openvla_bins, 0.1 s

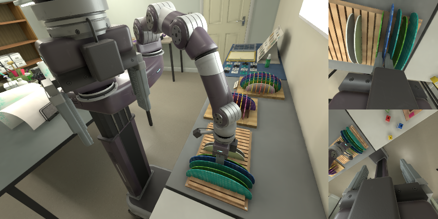R -76 11 240, 13 80 58, -74 47 -48, 94. L 217 193 581, 14 80 58, -44 57 -69, 10. Base. Camera 613, -13 -81 -58

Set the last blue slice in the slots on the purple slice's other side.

128 128 128 128 128 128 255 128 128 128 129 128 128 0 128 128 128
